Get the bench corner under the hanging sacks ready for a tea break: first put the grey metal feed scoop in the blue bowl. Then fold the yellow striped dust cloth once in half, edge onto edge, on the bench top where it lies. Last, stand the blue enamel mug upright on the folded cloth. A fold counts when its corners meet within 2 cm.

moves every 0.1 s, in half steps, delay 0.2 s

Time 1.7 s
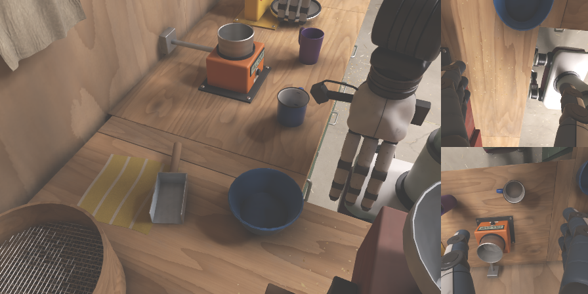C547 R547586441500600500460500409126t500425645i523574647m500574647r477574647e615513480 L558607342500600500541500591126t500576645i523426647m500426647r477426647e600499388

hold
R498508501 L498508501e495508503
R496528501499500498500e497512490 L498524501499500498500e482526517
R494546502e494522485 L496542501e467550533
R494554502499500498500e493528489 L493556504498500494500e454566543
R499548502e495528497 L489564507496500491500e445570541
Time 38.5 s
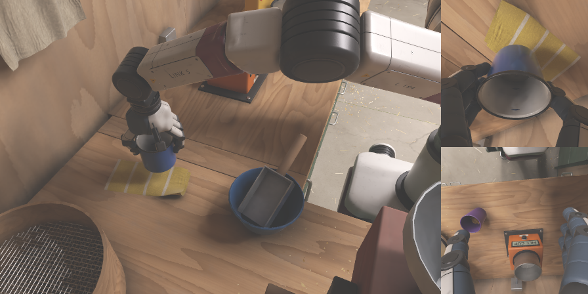C547 R576599469500600500460500409126t500425645i523574647m500574647r477574647e630532527 L460647388493598519407501464075t500548645i523460647m500455647r477462647e534563354

L493548496
L500532500
L500514500
hold
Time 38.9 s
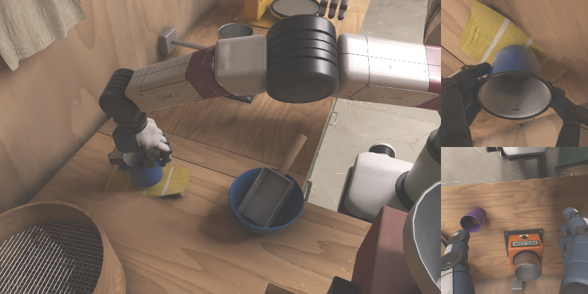C547 R576599469500600500460500409126t500425645i523574647m500574647r477574647e630532527 L455656385492598519409500459075t500548645i523460647m500455647r477462647e532570356

L500500500
hold
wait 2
Lt500489500i500506500m500506500r500506500
Lt500501500i500501500m500500501r500501500
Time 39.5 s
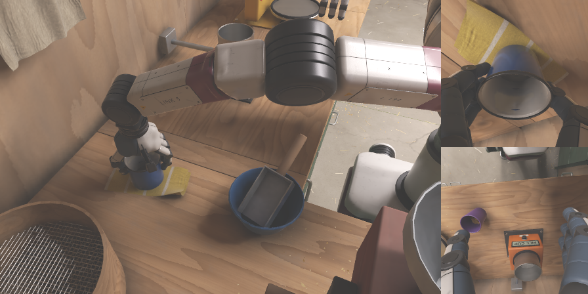C547 R576599469500600500460500409126t500425645i523574647m500574647r477574647e630532527 L455657385491598519409500459078t500549645i523459647m500454647r477461647e532571356

Lt500502500i500498500m500498500r500498500
Lt500502500i500497500m500497500r500497500
Lt500503500i500496500m500496500r500496500
Lt500507500i500489500m500493500r500488500
Lt500513500i500486500m500490500r500484500
Lt500510500m500493500
Lt500505499m500496499
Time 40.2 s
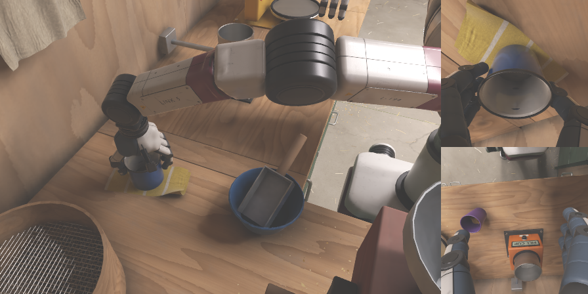C547 R576599469500600500460500409126t500425645i523574647m500574647r477574647e630532527 L455657385491598519409500459087t500554645i523452647m500449647r477453647e532571356

Lt500499499
Lt500498500
hold
L501480498t500507500i500493499m500493500r500493499
L503446495t500509500i500491500m500491500r500491500
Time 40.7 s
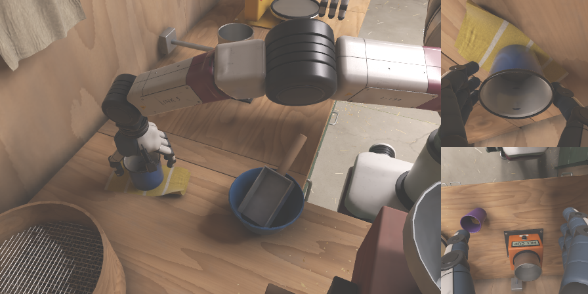C547 R576599469500600500460500409126t500425645i523574647m500574647r477574647e630532527 L455657385491598519409500459098t500559645i523443647m500443646r477443647e532571356

L506420492
L512414491t500504500
L530422490m500499500
L557434487
